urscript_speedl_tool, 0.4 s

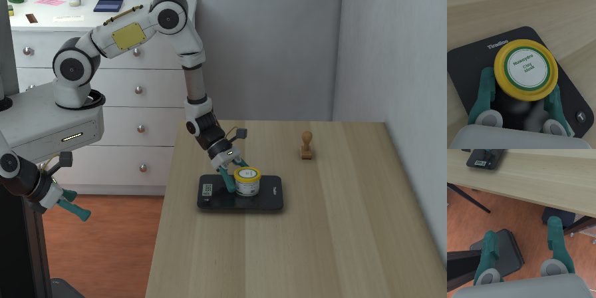R -304 786 1273, 65 66 37, 49 0 -87, 72. L 53 922 1612, 57 62 -54, -68 0 -73, 72. Camera 962, 0 46 89, 100 0 0

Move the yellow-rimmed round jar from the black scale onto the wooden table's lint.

speedl(in_tool([0.000, 0.000, 0.000, 0.00, 0.00, 0.00]), a=5) # right
rq_move(0) # right
speedl(in_tool([0.001, -0.001, 0.009, 0.00, 0.00, -0.02]), a=5) # left
rq_move(81) # left
